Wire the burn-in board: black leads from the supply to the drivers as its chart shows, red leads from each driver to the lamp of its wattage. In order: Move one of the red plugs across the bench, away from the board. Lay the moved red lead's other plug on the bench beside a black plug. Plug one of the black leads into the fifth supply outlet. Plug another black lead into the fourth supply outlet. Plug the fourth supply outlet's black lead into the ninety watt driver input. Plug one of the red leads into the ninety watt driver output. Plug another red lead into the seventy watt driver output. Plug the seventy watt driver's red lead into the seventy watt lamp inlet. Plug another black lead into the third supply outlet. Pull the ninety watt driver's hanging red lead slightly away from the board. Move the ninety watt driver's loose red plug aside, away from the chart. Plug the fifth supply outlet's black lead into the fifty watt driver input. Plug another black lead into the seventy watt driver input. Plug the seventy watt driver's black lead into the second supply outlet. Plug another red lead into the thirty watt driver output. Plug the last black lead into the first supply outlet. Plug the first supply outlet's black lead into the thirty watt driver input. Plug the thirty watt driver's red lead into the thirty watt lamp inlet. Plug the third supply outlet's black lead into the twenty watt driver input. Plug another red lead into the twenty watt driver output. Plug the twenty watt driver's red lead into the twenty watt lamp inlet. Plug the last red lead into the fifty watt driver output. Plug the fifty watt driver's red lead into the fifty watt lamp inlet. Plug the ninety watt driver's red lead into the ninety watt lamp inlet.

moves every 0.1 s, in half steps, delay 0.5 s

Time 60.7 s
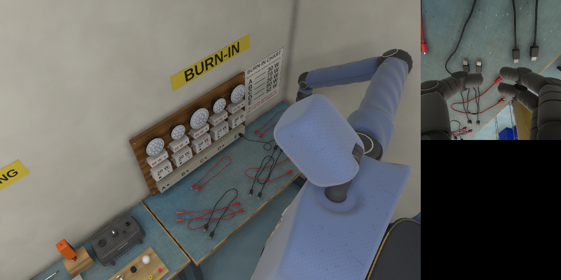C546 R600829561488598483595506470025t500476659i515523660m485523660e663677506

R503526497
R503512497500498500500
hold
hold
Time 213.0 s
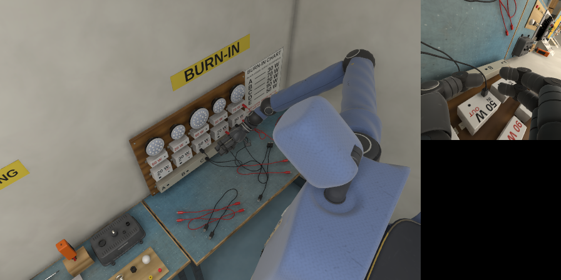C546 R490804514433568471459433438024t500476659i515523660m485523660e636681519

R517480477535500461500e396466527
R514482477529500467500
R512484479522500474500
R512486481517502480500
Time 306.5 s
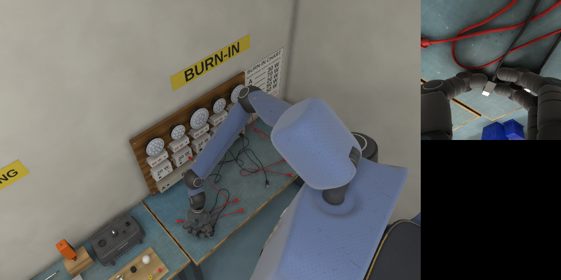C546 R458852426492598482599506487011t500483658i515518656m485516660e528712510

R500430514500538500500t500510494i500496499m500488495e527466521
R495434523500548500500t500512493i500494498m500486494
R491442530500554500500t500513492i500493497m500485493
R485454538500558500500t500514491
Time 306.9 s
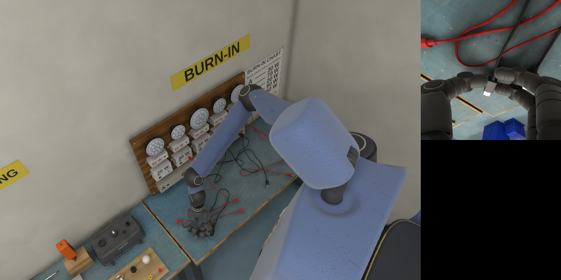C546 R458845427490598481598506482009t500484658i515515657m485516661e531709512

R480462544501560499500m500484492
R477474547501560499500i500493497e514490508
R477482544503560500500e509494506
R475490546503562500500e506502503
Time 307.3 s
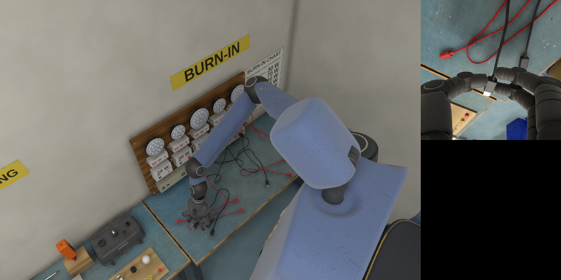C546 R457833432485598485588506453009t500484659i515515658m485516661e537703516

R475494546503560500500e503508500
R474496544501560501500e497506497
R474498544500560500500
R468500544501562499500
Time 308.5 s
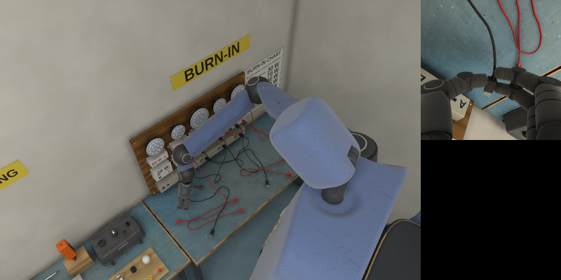C546 R440829463484598510477506403009t500484659i515514658m485516661e534705514

R468518533
R478510523501502501500
R486506514
Rt500512493i500495498m500487494
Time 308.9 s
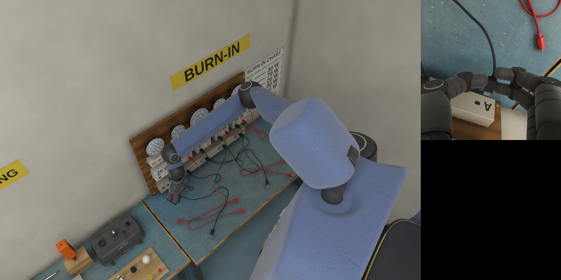C546 R431834473489598515446507416009t500484659i515514658m485516661e527708510

Rt500511494i500496498m500488494
hold
hold
R493498504499500501500
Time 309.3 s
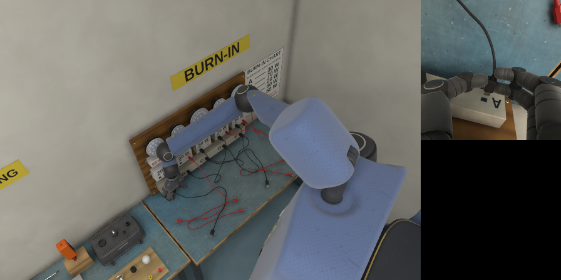C546 R425837479490598516442507419009t500484659i515514658m485516661e524710508

R487498510497500500500
R486498512497500500500
R489498509
R492500509
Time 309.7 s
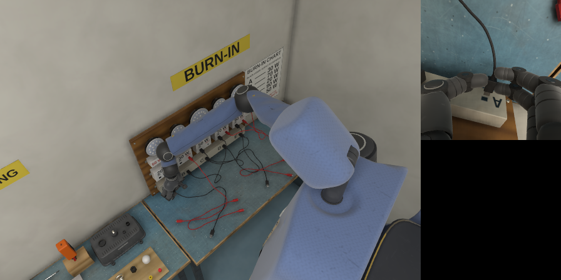C546 R425837480489598516442507419009t500484659i515515658m485516661e524710508

R494500506
R494500503
R494498503
R494498503
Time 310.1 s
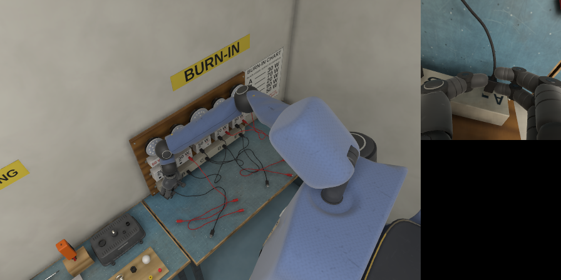C546 R422838482489598514442505419009t500484659i515515658m485516661e524710508

R496496504
Rt500512493i500495498m500486494
Rt500513492i500493497m500485493
R497496500t500515491i500492497m500484492
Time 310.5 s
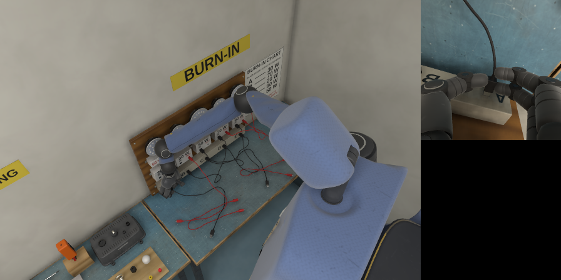C546 R421838484489598514442505419009t500484659i515515658m485516661e523710508

hold
R496496501
R494496503501500501500
R493496504503500503500
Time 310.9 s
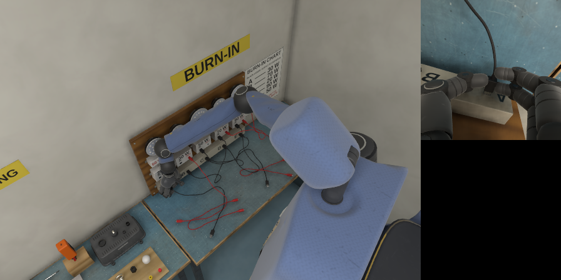C546 R421838484489598514442505419009t500484659i515515658m485516662e523710508

R492496506504500504500
R489496509
R487494510
R485494513
R483494514
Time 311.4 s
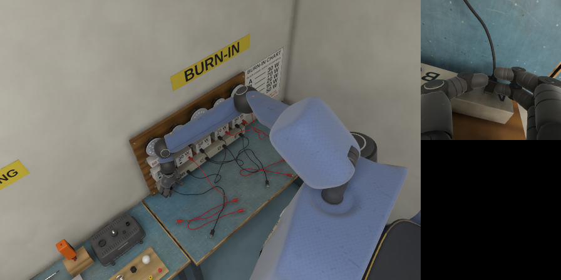C546 R421838485488598515442505419008t500484659i515514658m485516662e523711508

R483494514
hold
R489496509
R493496504e493494499
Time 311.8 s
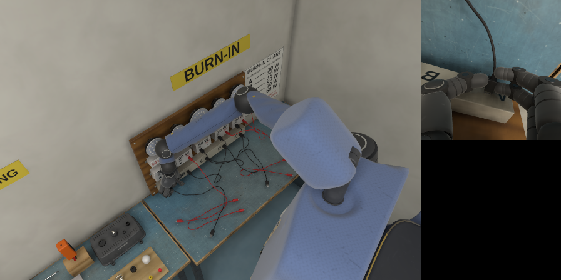C546 R420838485487598516442506419008t500484659i515514658m485516662e523711508

R497496500
R499496499
R500496497
hold
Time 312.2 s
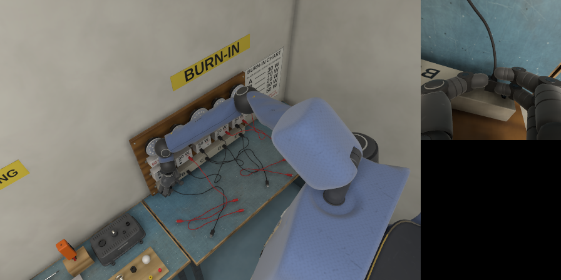C546 R420838486487598516442506419008t500484659i515515658m485516662e523711507

hold
Rt500513492i500494498m500486493
Rt500505496i500499500m500494495
Rt500495499i500506502m500503498
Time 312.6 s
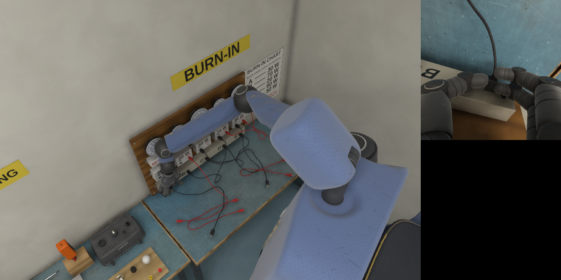C546 R420838486487598516442506419008t500484659i515514658m485516662e523710508

Rt500491500i500508502m500507498
Rt500491500i500509503m500507499
hold
Rt500498500i500502501m500502500
hold
R504494493t500501500
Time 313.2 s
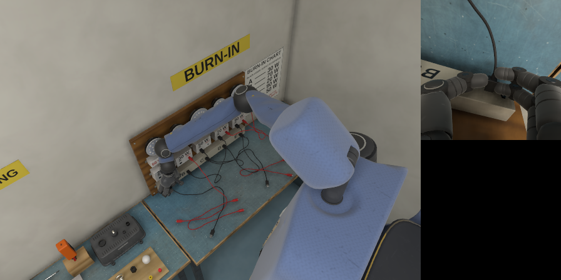C546 R419838486487598516442506419015t500480658i515518659m485518660e523710508

R508490489
R515482479
R526474467
R539466454501492499500
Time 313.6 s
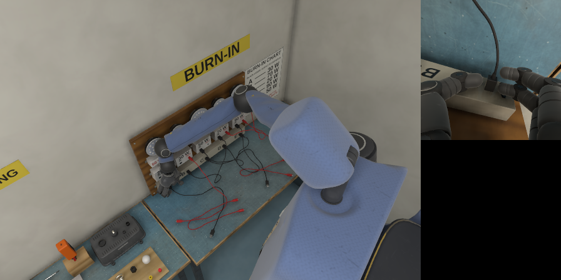C546 R420838486487598516442506419026t500475659i515524661m485523660e523710508

R553460445501480499500
R558460437500466500500e537474525
R563464438500454500500
R561466440500444497500
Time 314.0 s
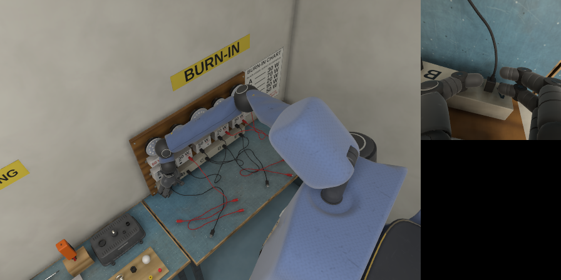C546 R422836483487598516442506419025t500476659i515523661m485523660e525709509

R560472444500440497500
R553476448499440499500
R551482450499440499500
R550486451499438499500e536482515
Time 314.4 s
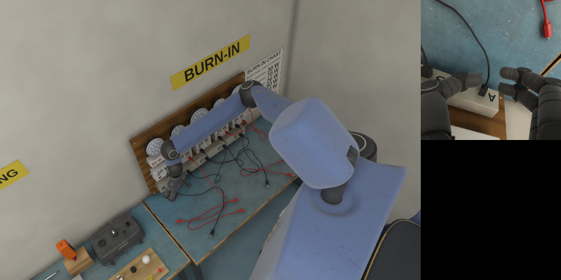C546 R432828472484598515457506410025t500476659i515523661m485523660e532704514

R549492452499438499500
R549496452500438497500
R549502452500440497500
R547504451499440499500
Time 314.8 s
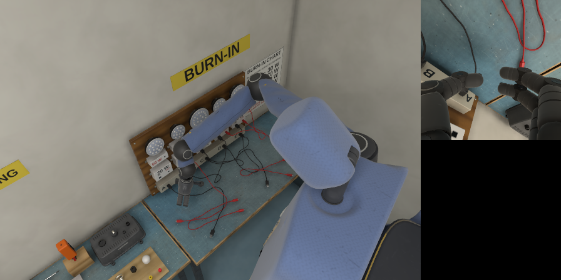C546 R445823459479598506503507400025t500476659i515523661m485523660e541700518

R546510453499440499500
R546516453499440499500e516504504
R547522451499440499500e507502501
R549528450499440499500
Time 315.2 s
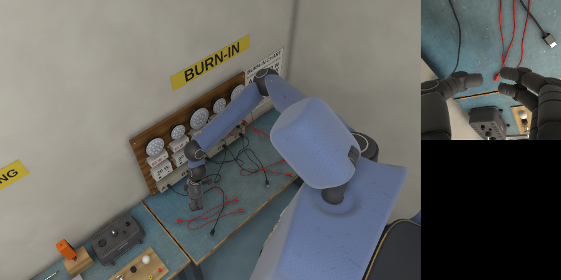C546 R454822451479598498541507409025t500476659i515523661m485523660e546698520

R544534451499442499500
R543542455499448499500
R533548463500456500500
R522550474500466500500
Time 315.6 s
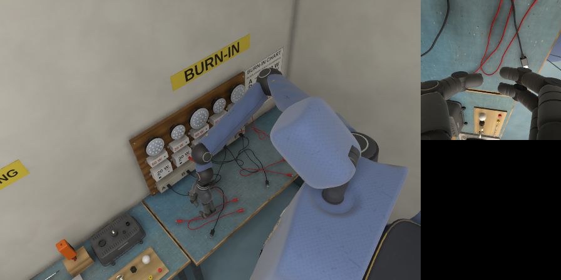C546 R464825441482598490576507435025t500476659i515523661m485523660e549699521

R514548483500476500500
R508538491500484500500
R504526496500492500500e496510496
R503514497
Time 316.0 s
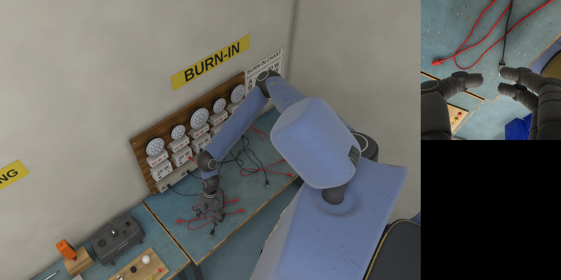C546 R473833432488598483595506469025t500476659i515523661m485523660e547704519

hold
hold
hold
R497516494
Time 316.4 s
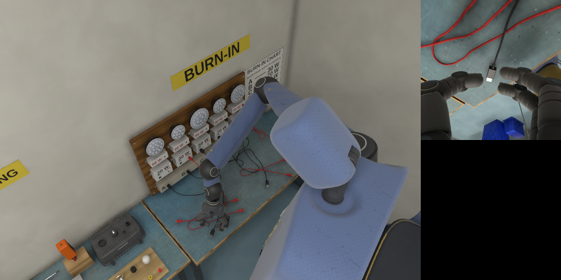C546 R476843429491598481599506486025t500476659i515523661m485523660e545708518

R494532492500502500500
R496536493
R499528496
R501524496
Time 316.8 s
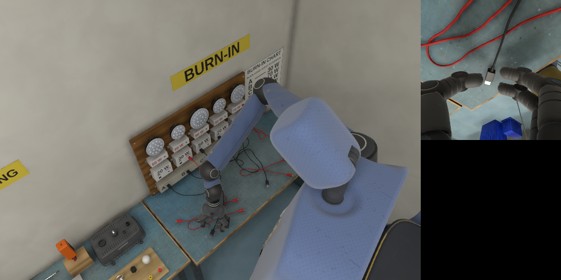C546 R476844429491598481599506485025t500476659i515523661m485523660e545708518

R500518497
hold
hold
Ri500501505
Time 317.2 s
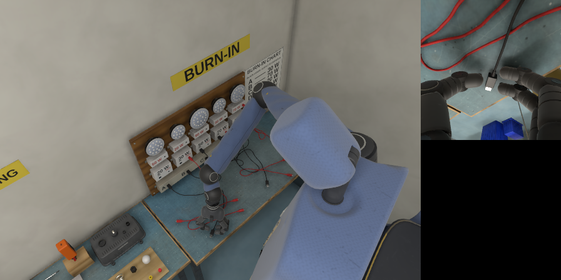C546 R475851428491598481599506485025t500476659i515523659m485523660e544713516

R499510499i500501505
R499510499t500504500i500500504m500496500
Rt500505500i500499504m500495500
Ri500499503m500495500
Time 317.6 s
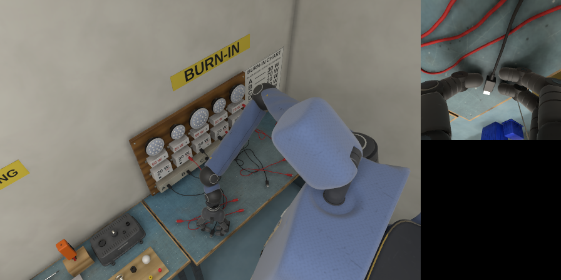C546 R475852428492598482599505484024t500476659i515522657m485523660e543714515

Rt500503500m500495500
Rt500503500m500495500
Rt500503500m500495500
Rt500498500i500504504m500499500
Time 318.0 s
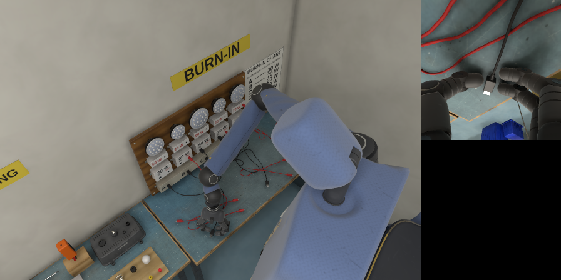C546 R475852428492598482599505484019t500480659i515522657m485520660e543714515

Rt500500499i500502503m500499499
Rt500502498i500501503m500498498
Rt500504498i500499503m500497498
Ri500499503
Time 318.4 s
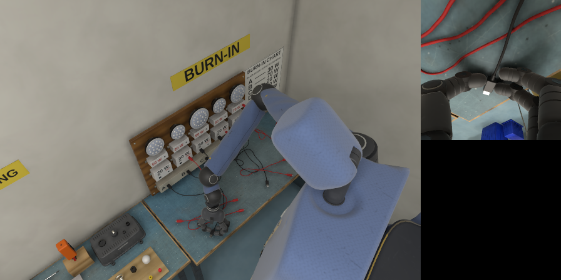C546 R475852428492598482599505484014t500482659i515522656m485516660e543714515

hold
Ri500499503
hold
hold
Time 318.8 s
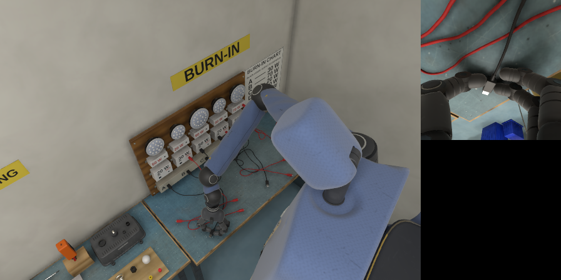C546 R475852428492598482599505484015t500482658i515523656m485515660e543714515

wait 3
R499504499t500506497i500496502m500494497
R499502499t500511494i500492500m500490495
R497498494t500512493m500489494
R494492489t500512493i500493499m500488494
R491476475t500512493m500487494
R485460461t500510494i500497500m500489495
R472458440t500509495i500498501m500489496e452492484
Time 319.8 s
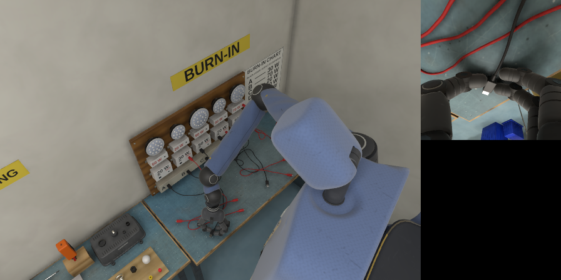C546 R475852428492598482599505484012t500483658i515518656m485516660e543714515

R459464419e426498470
R453472407500500500500e414506459
R450474408e414506456
R455472417500502500500
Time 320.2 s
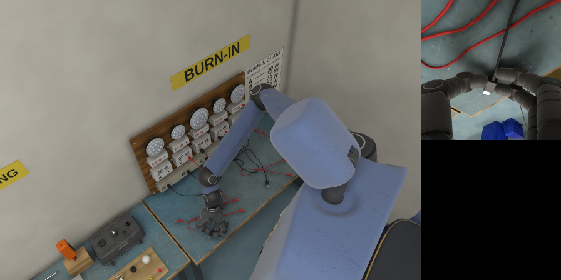C546 R473848424491598481599506485010t500484658i515517656m485516660e541713515

R461468434500504500500
R472464462500508500500
R479458488500514500500
R489452517501520501500t500510495i500496499m500488495
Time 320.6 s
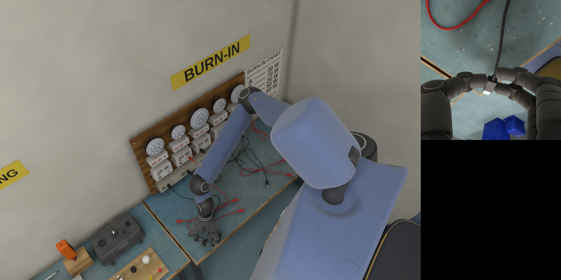C546 R464842407491598481599506484010t500484658i515517658m485516661e524714507

R498450540501526501500
R505444558501534501500
R508440572501544501500t500512493i500495498m500487494
R510442576501550501500t500513492i500494497m500485493e563456544
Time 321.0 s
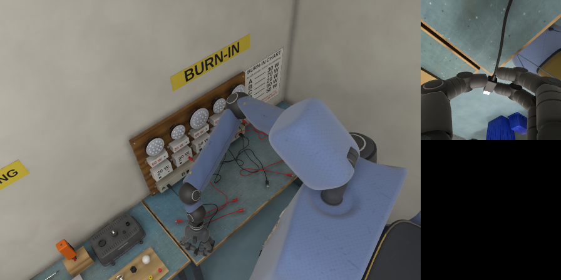C546 R457834398489598482597506477010t500484658i515517658m485516661e515712502

R510444576501554501500t500515491i500493496m500484492e560458539
R506446575501556501500e554460533
R507452573503556500500e547462529
R506458578503556500500
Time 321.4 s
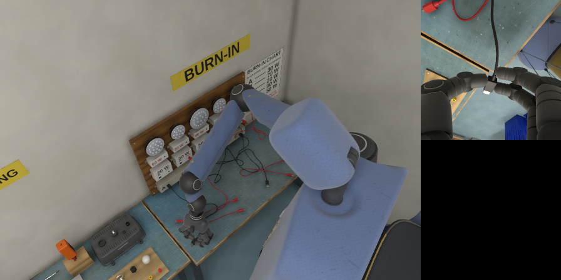C546 R458824410485598486589507456010t500484659i515517658m485516661e523705509

R506464578503556500500
R504470579503558500500
R501474579504558499500
R501482579504556499500e524476512
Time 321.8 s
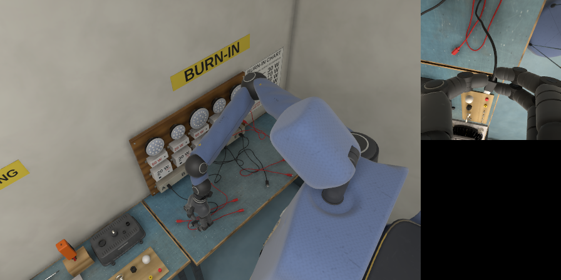C546 R459813426480598493565508425009t500484659i515515658m485516661e534696516

R499486582504556499500
R497490586504556499500
R493494588504556499500e510470507
R487498591504554499500e497458503
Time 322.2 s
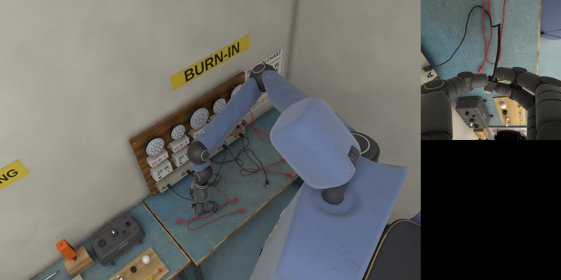C546 R460806446480598504524509403009t500484659i515515658m485516661e543691520

R476502591503552500500e494468500
R469510592503550500500e494494497
R462514591503546500500e489508495
R459518580501536499500e480512492
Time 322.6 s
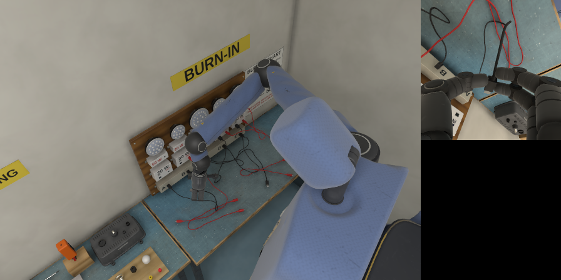C546 R460805462484598512489511401009t500484659i515515658m485516661e546686522

R459518566503526500500
R464514552503514500500
R471512542503506500500
R479508527
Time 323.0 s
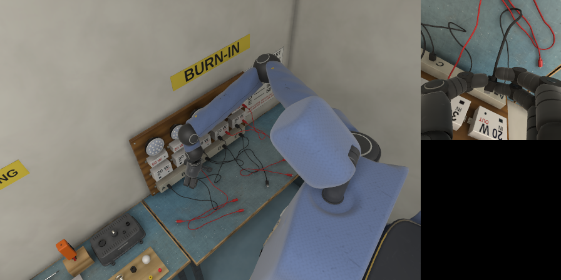C546 R454808482490598518455512412009t500484659i515515658m485516661e544682522

R489504514501500501500
R496500504
Rt500512493i500496498m500486493
Rt500510494i500497499m500487494
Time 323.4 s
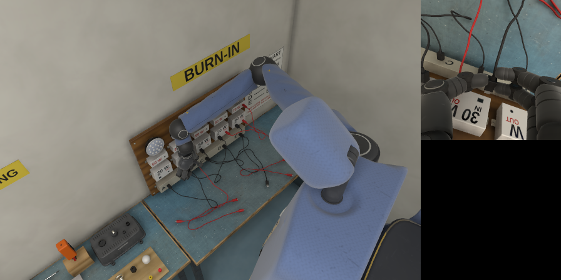C546 R446812496494598520444513418009t500484659i515515658m485516661e541685520

hold
hold
R497498503503502506500
R492500509504504510500
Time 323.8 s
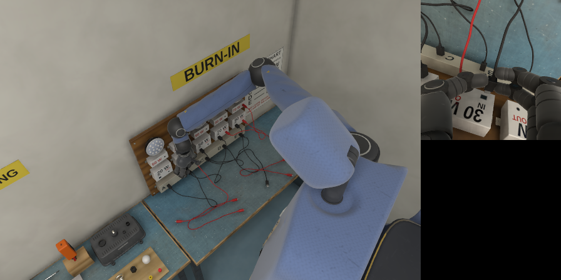C546 R445813497493598521444513418009t500484659i515516658m485516661e540685520

R492500511503502508500t500511493i500496498m500486494
R492498509t500511494m500487494
R492498506
R492500503
R493500504
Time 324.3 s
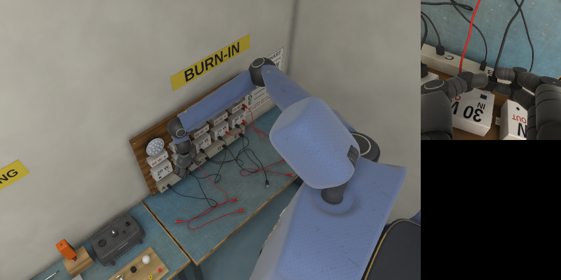C546 R444813498490597522442513419009t500484659i515516658m485516662e542686521

R496498504
R496496504
R494496503
Rt500511493m500486493
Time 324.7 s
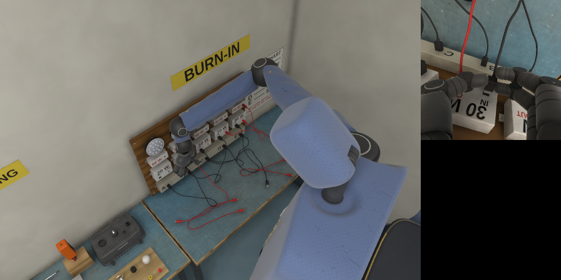C546 R442813500489597522442512419009t500484659i515516659m485516662e542686521

Rt500513492i500494497m500485493
Rt500514491i500493496m500484492
Rt500515491i500492496m500483492
R496496501
